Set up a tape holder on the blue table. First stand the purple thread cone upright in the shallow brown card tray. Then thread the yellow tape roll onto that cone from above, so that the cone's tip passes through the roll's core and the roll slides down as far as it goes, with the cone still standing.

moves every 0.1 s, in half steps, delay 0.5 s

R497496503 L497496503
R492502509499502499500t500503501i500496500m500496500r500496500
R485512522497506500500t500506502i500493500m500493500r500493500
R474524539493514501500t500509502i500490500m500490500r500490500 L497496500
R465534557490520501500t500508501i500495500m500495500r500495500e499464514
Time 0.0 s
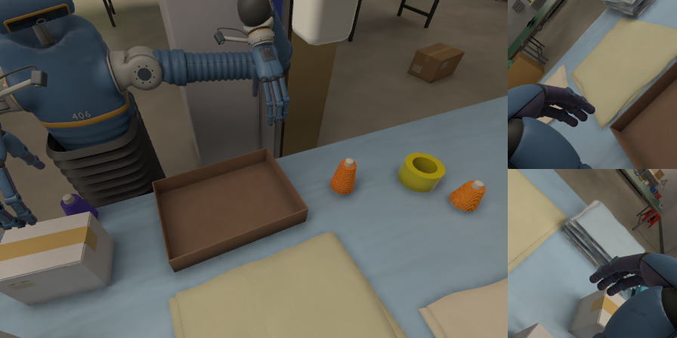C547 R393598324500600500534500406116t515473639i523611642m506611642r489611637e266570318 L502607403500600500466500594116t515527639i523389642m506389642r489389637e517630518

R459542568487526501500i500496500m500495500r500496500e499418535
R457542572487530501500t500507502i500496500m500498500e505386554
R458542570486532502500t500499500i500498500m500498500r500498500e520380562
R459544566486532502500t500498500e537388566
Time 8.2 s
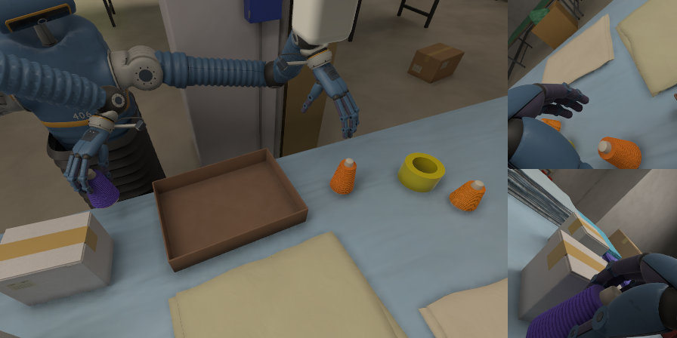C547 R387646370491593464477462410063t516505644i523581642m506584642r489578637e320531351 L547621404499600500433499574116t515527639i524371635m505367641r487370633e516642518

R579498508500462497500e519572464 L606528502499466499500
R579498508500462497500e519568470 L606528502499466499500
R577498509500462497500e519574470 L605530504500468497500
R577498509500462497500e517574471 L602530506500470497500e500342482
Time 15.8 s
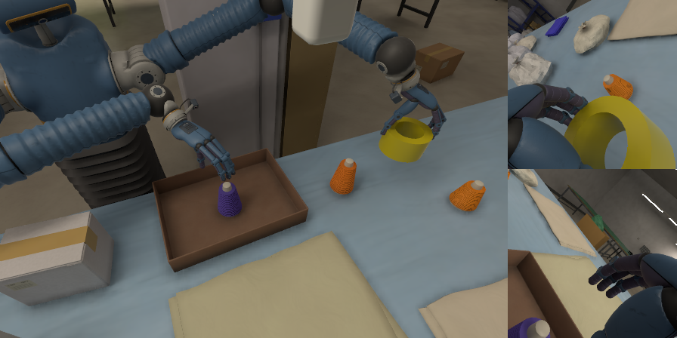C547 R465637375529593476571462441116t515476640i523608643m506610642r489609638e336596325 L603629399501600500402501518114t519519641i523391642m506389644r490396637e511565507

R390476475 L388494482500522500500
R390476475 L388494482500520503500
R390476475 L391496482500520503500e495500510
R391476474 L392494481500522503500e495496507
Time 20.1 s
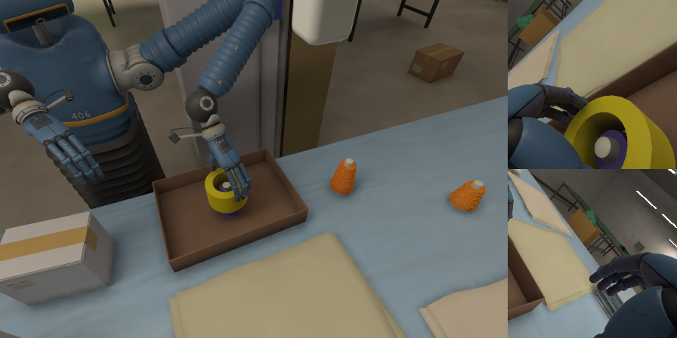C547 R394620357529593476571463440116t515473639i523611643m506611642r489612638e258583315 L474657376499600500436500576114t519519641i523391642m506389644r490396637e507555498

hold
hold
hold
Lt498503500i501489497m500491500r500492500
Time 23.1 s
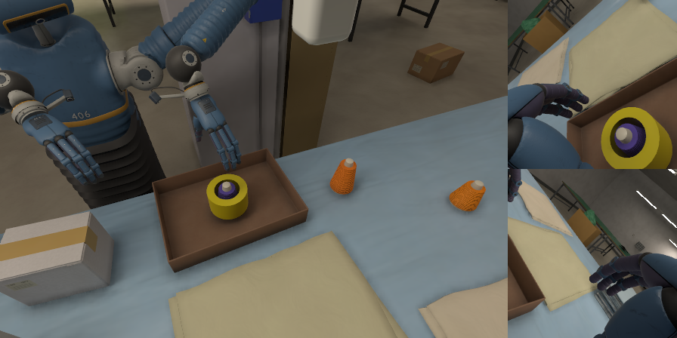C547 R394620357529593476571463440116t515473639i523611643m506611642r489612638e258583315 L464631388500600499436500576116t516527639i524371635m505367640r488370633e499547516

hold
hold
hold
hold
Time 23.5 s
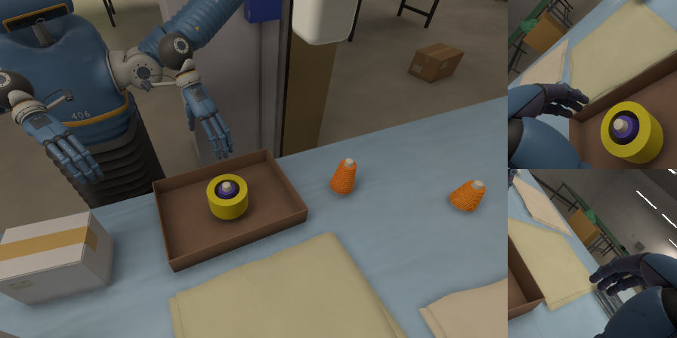C547 R394620357529593476571463440116t515473639i523611643m506611642r489612638e258583315 L460627393500600500436500577116t516527639i524371635m505367640r488370633e497546521

L499496501
hold
hold
hold
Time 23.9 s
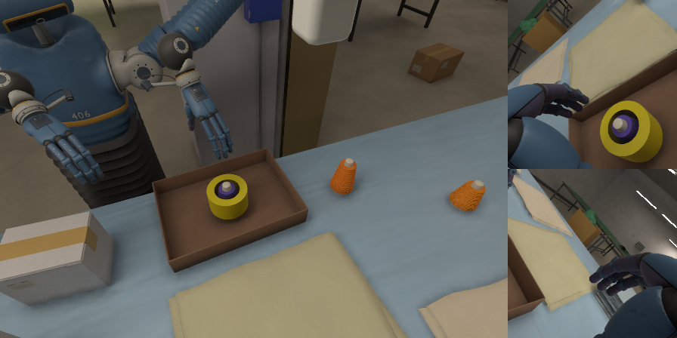C547 R394620357529593476571463440116t515473639i523611643m506611642r489612638e258583315 L459627393499600500436499577116t516527639i524371635m505367640r488370633e496546521

hold
hold
hold
hold
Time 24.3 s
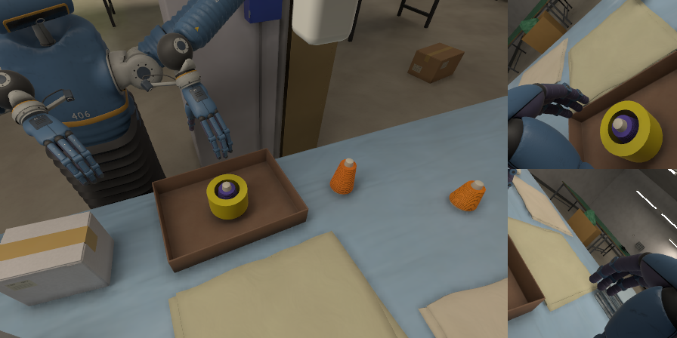C547 R394620357529593476571463440116t515473639i523611643m506611642r489612638e258583315 L460627393499600500436499577116t516527639i524371635m505367640r488370633e496546521

done
